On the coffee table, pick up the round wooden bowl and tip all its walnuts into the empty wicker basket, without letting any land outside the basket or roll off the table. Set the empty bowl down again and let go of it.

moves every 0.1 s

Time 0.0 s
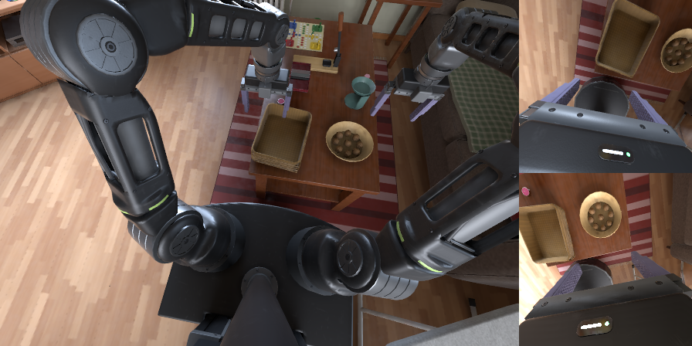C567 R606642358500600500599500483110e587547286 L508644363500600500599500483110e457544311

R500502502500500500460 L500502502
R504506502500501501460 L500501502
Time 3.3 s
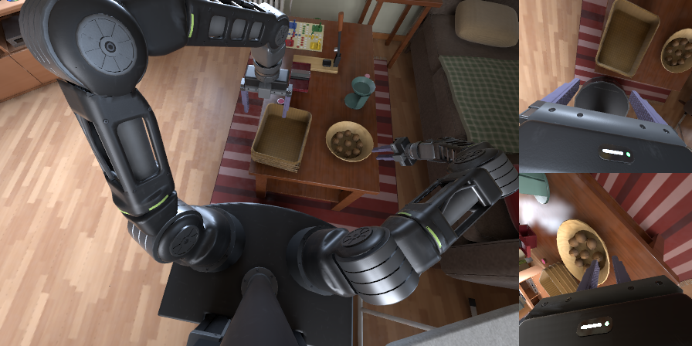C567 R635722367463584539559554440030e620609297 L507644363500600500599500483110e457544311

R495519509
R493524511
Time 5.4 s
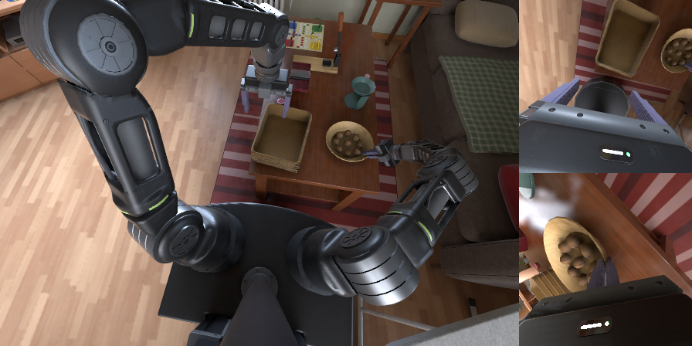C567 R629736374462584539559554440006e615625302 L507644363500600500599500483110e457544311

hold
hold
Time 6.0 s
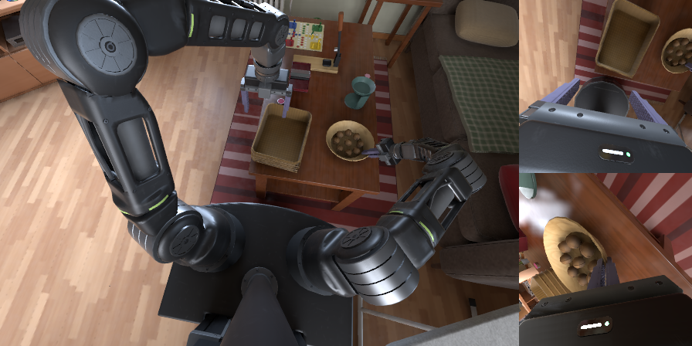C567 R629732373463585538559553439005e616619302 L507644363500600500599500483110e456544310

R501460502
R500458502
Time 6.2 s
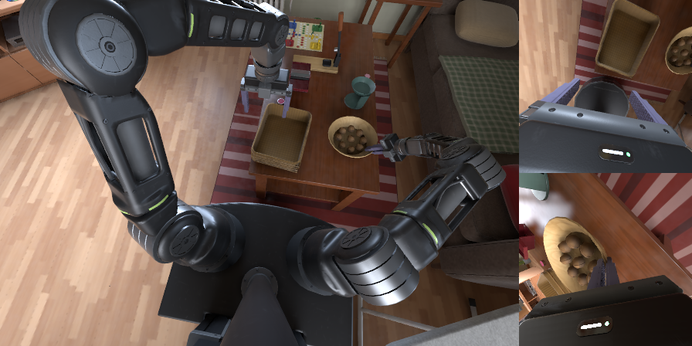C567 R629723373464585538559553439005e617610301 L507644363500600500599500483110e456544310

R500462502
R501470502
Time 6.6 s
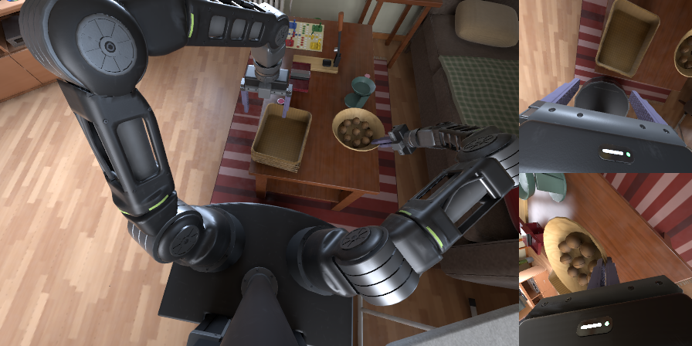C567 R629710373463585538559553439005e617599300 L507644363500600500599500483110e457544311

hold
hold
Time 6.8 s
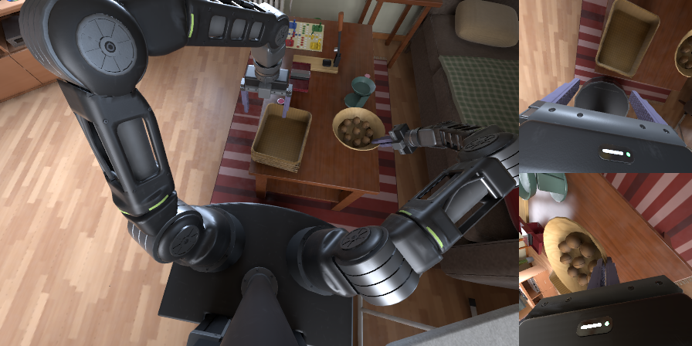C567 R629709373463585538559553439005e617598300 L507644363500600500599500483110e457544311

hold
R493501507
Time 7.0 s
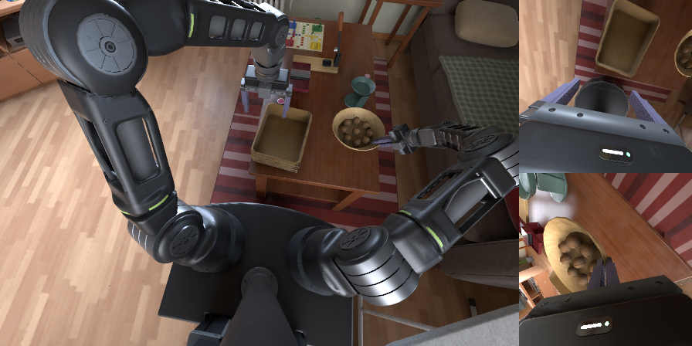C567 R629709373463585538559553439005e617598300 L507644363500600500599500483110e457544310

R484501513501499502500
R474500520501497502500
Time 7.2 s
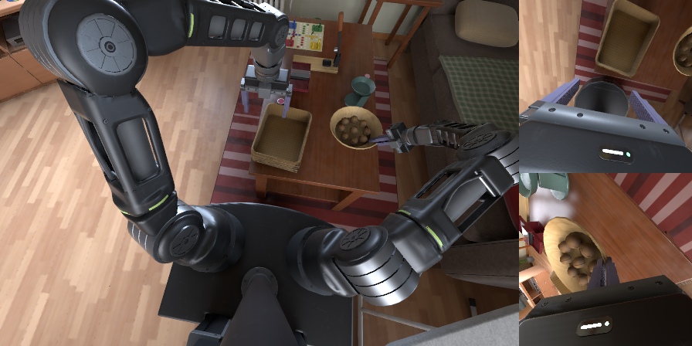C567 R625709376462584538559554440005e616598301 L507644363500600500599500483110e456544311

R469500524501497501500
R465500527501497501500
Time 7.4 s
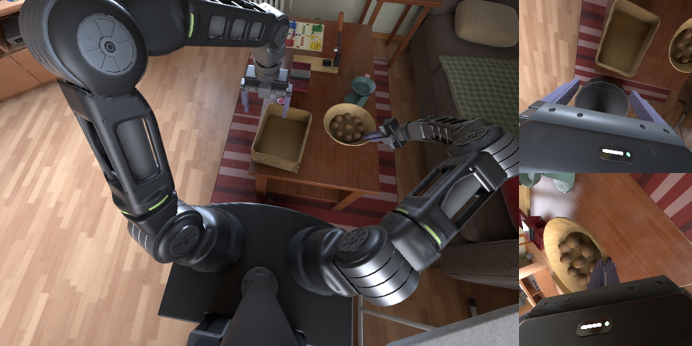C567 R618709381462584537561554441005e613598304 L507644363500600500599500483110e456544311

R463501528501497501500
R462501529501497501500
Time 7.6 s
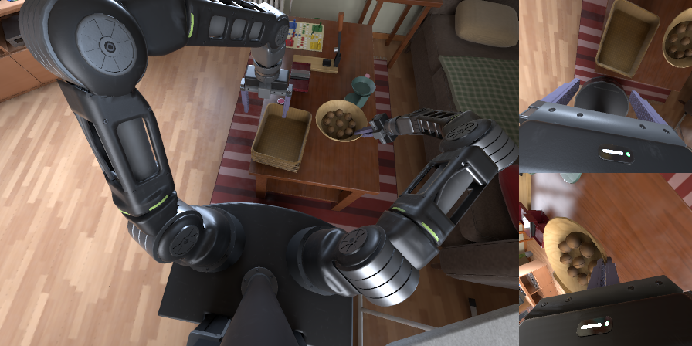C567 R610709386461585536562553443005e610599308 L507644363500600500599500483110e457544310

R462501529501497501500
R462500529502496501500
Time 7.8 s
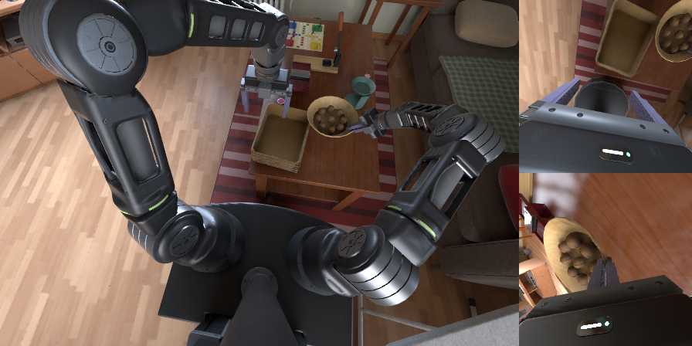C567 R601709392460585535564553444005e606600312 L507644363500600500599500483110e457544310

R462499530503497501500
R463497530505497499500
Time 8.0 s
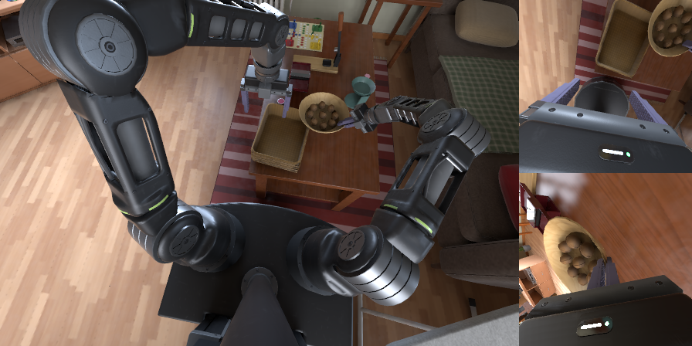C567 R592709398459584535565554447005e602601316 L507644363500600500599500483110e457544310

R464494530507497497500
R466492528510497495500
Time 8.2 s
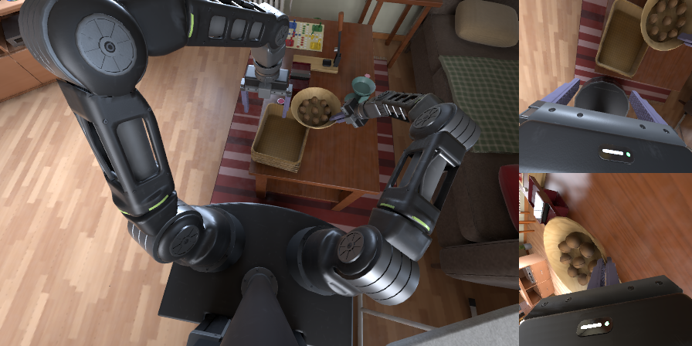C567 R584708405461584538568554451005e598600318 L507644363500600500599500483110e457544310

R469491525514497493500
R476492520516498492500
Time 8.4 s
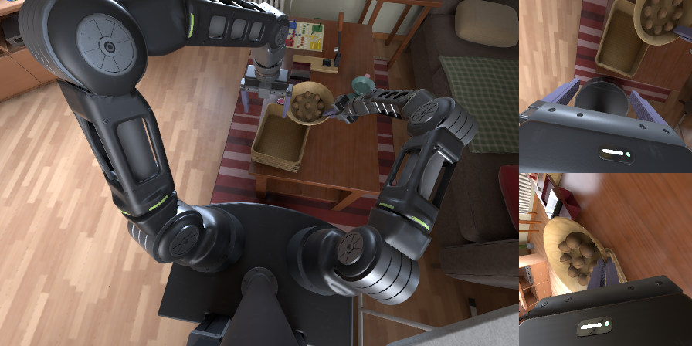C567 R577706410466582546573554457005e596597319 L507644363500600500599500483110e457544310

R481494515516498493500
R485497510515498493500
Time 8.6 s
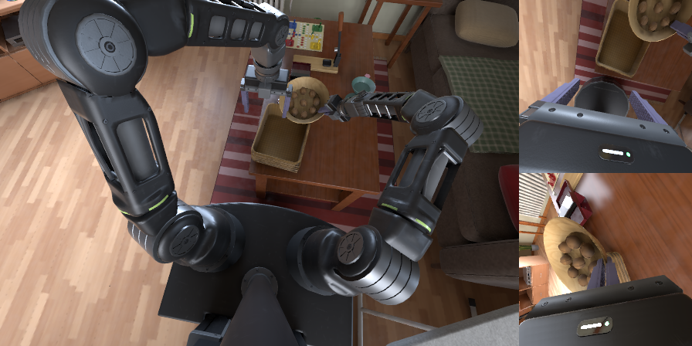C567 R573704413471578555577554465005e597596318 L507644363500600500599500483110e457544310

R488499507515499492500
R491500503516499492500
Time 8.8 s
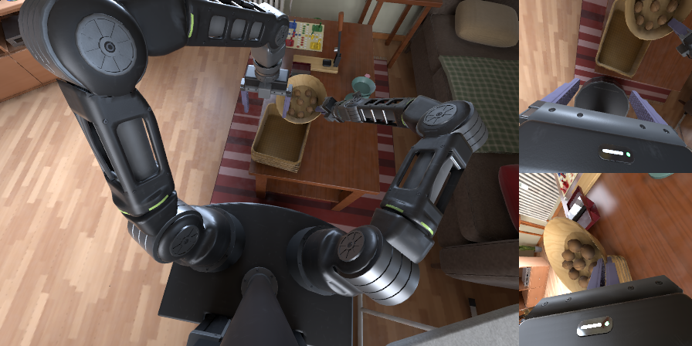C567 R570704414476574563581551471005e601597316 L507644363500600500599500483110e457544310

R493499501516499492500
R495498499516500493500
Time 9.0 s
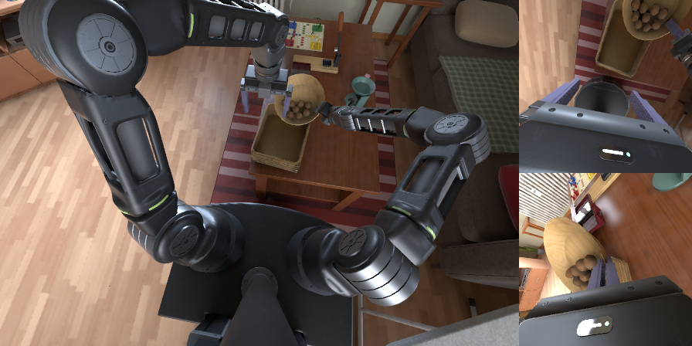C567 R568703414481567572585548478005e607603312 L507644363500600500599500483110e457544310

R496498497515500493500
R497497496514500493500
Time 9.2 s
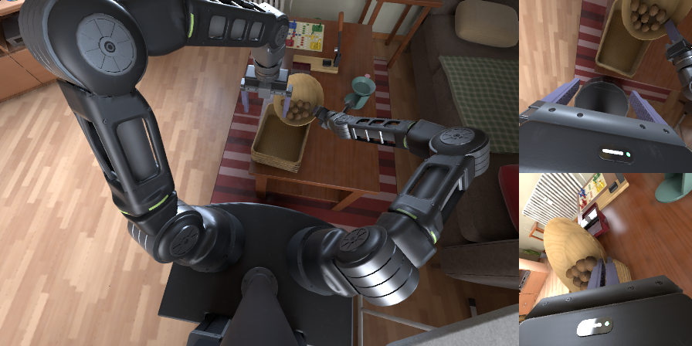C567 R567703413485560579588545483005e611609308 L507644363500600500599500483110e457544310

R495498496514499494500
R495499495513499494500
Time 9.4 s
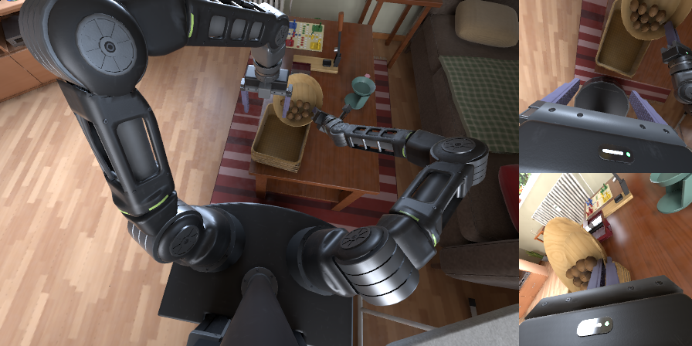C567 R566702412488552585590541488005e614615306 L507644363500600500599500483110e457544310

R496500495511500495500
R496501495511500495500
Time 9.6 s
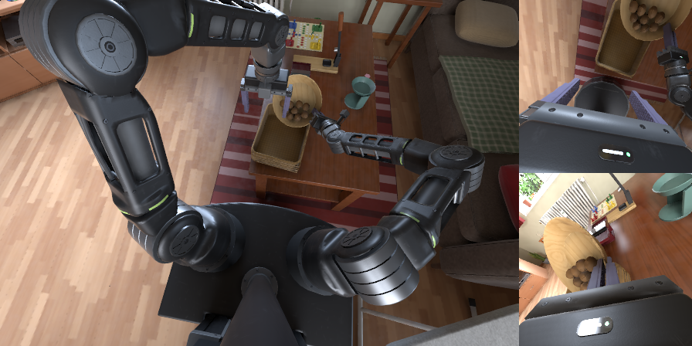C567 R566701410490545589592538491005e615619304 L507644363500600500599500483110e457544310

R495502494511500495500
R495501494511500494500
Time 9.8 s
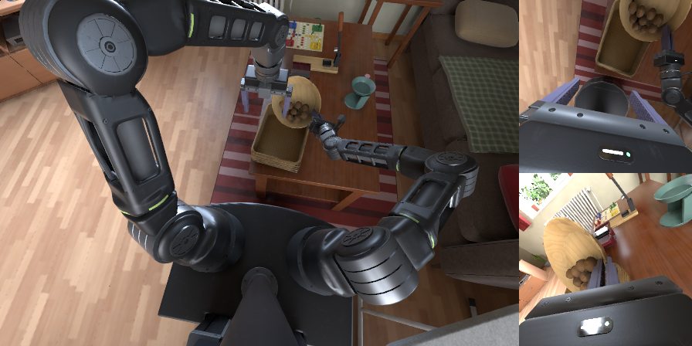C567 R565701409492538592594534494005e615624302 L507644363500600500599500483110e457544310

R495500494510500494500
R495499494510500495500
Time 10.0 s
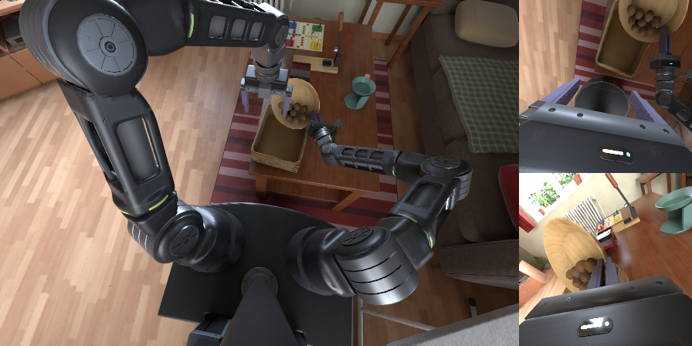C567 R564701407494531595596529496005e615627302 L507644363500600500599500483110e457544310

R495498493511500495500
R494496493511500495500
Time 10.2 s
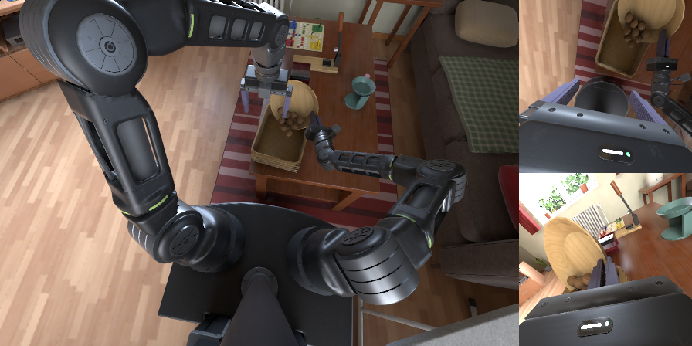C567 R563700405495523597597525498005e615631301 L507644363500600500599500483110e457544310

R494493493511500495500
R495492493511500494500
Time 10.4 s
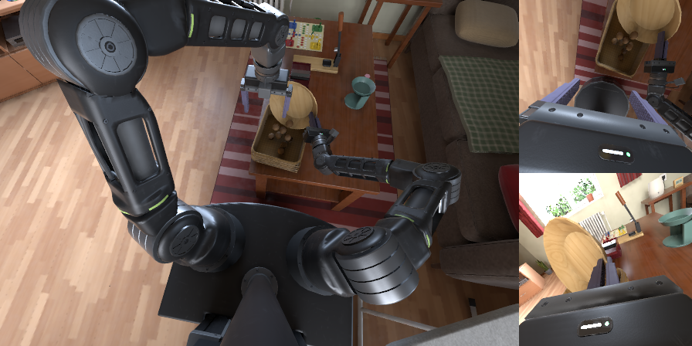C567 R561698403496515599598521500005e614633300 L507644363500600500599500483110e457544311

R495493493510500495500
R496495494508500496500
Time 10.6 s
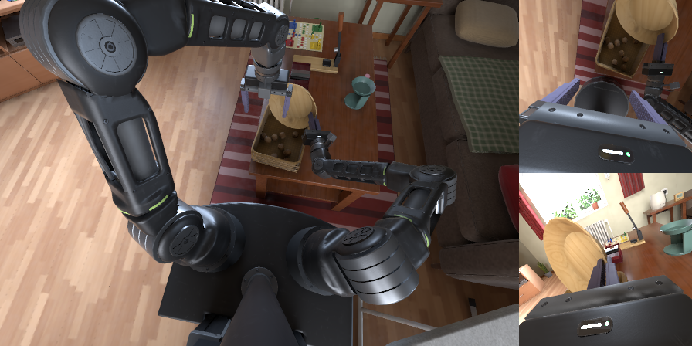C567 R560696402497508600599516502005e613636300 L507644363500600500599500483110e457544311

R497497496506500497500
R498499499504500498500
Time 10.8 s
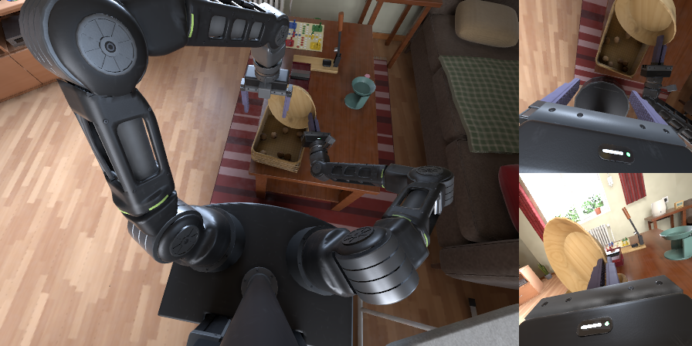C567 R560695400497504600599513502005e613637300 L507644363500600500599500483110e457544311

hold
R499502501
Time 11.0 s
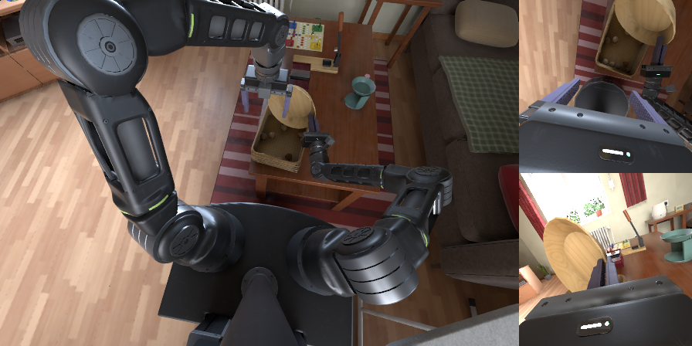C567 R560694400497502600599512503005e613637300 L507644363500600500599500483110e457544311

hold
hold
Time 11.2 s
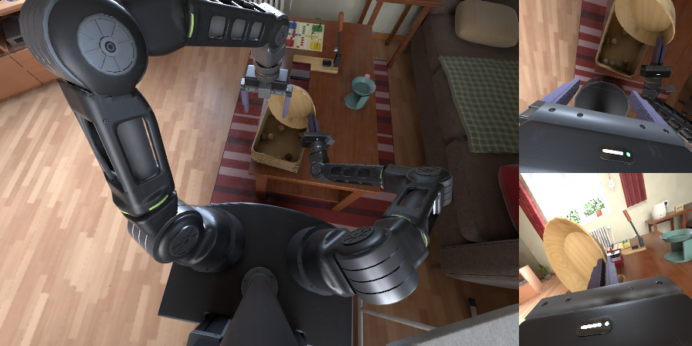C567 R559694400497503600599512503005e613637300 L507644363500600500599500483110e457544311

hold
hold
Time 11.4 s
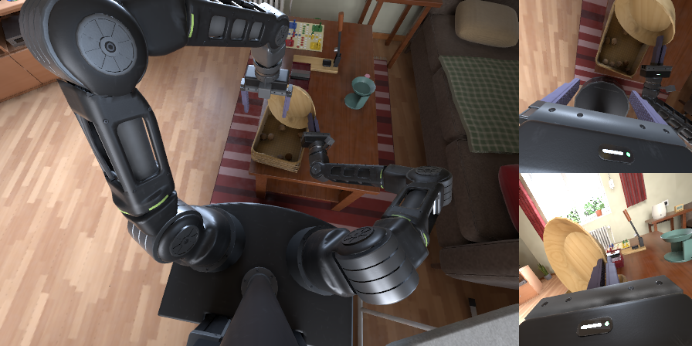C567 R559694400497503600599512503005e613637300 L507644363500600500599500483110e457544311

hold
hold
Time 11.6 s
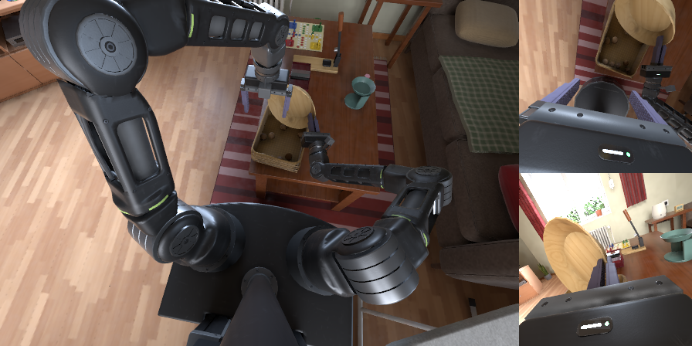C567 R559694400497503600599512503005e613637300 L507644363500600500599500483110e457544311

hold
hold
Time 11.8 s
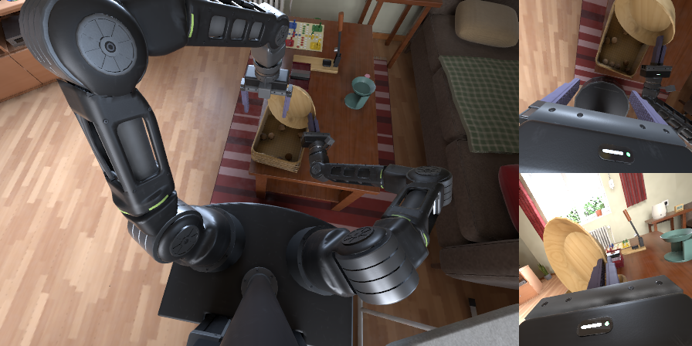C567 R559694400497503600599512503005e613637300 L507644363500600500599500483110e457544311

hold
hold
